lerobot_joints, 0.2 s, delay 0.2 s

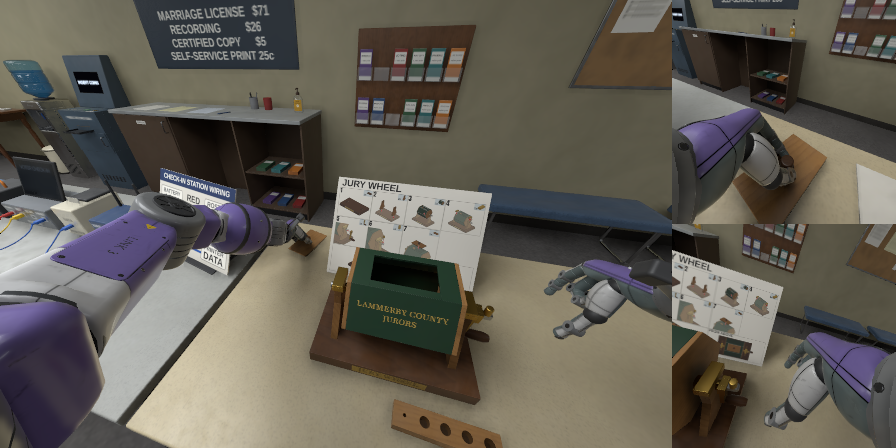R joints 67 41 -29 115 -132 89 -134, 532 -154 1021, 0 26 -97, 100 2 0, 48, tips 15 4 125, 15 91 125, 6 44 74, -10 41 66. L joints 98 50 -116 53 29 -14 141, 668 463 826, 52 -33 -79, -54 -84 0, 7, tips 15 -29 124, 16 -58 125, 7 -44 71, -10 -40 62. Torso joints 447. Base. Head 30 35. Camera 156 44 1348, 71 41 -57, 50 -86 0
{"right_j1.pos": 67.4, "right_j2.pos": 40.6, "right_j3.pos": -28.7, "right_j4.pos": 115.5, "right_j5.pos": -131.7, "right_j6.pos": 88.7, "right_j7.pos": -133.5, "right_grip.pos": 50, "right_thumb_x.pos": 15.2, "right_thumb_y.pos": 4.0, "right_thumb_z.pos": 124.8, "right_index_x.pos": 15.1, "right_index_y.pos": 90.7, "right_index_z.pos": 125.4, "right_middle_x.pos": 6.2, "right_middle_y.pos": 43.7, "right_middle_z.pos": 74.0, "right_ring_x.pos": -10.2, "right_ring_y.pos": 40.5, "right_ring_z.pos": 65.9, "left_j1.pos": 97.8, "left_j2.pos": 50.5, "left_j3.pos": -116.4, "left_j4.pos": 53.2, "left_j5.pos": 29.1, "left_j6.pos": -14.0, "left_j7.pos": 141.0, "left_grip.pos": 7, "left_thumb_x.pos": 15.3, "left_thumb_y.pos": -28.8, "left_thumb_z.pos": 124.1, "left_index_x.pos": 15.8, "left_index_y.pos": -58.3, "left_index_z.pos": 125.3, "left_middle_x.pos": 6.5, "left_middle_y.pos": -43.8, "left_middle_z.pos": 70.6, "left_ring_x.pos": -9.9, "left_ring_y.pos": -40.4, "left_ring_z.pos": 62.1, "t1.pos": 446.8, "forward.pos": 0.0, "left.pos": 0.0, "turn_left.pos": 0.0, "pan.pos": 30.1, "tilt.pos": 35.1}

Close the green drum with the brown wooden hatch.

{"right_j1.pos": 67.3, "right_j2.pos": 40.7, "right_j3.pos": -28.6, "right_j4.pos": 115.6, "right_j5.pos": -131.7, "right_j6.pos": 88.7, "right_j7.pos": -133.5, "right_grip.pos": 50, "right_thumb_x.pos": 15.3, "right_thumb_y.pos": 3.8, "right_thumb_z.pos": 124.8, "right_index_x.pos": 15.0, "right_index_y.pos": 90.6, "right_index_z.pos": 125.4, "right_middle_x.pos": 6.3, "right_middle_y.pos": 43.7, "right_middle_z.pos": 74.1, "right_ring_x.pos": -10.2, "right_ring_y.pos": 40.6, "right_ring_z.pos": 65.4, "left_j1.pos": 100.3, "left_j2.pos": 51.6, "left_j3.pos": -117.9, "left_j4.pos": 55.5, "left_j5.pos": 31.0, "left_j6.pos": -15.0, "left_j7.pos": 139.4, "left_grip.pos": 0, "left_thumb_x.pos": 16.3, "left_thumb_y.pos": -41.7, "left_thumb_z.pos": 120.8, "left_index_x.pos": 17.7, "left_index_y.pos": -46.1, "left_index_z.pos": 120.8, "left_middle_x.pos": 6.6, "left_middle_y.pos": -43.9, "left_middle_z.pos": 65.2, "left_ring_x.pos": -9.9, "left_ring_y.pos": -41.4, "left_ring_z.pos": 57.1, "t1.pos": 446.8, "forward.pos": 0.0, "left.pos": -0.1, "turn_left.pos": 0.0, "pan.pos": 30.0, "tilt.pos": 35.1}
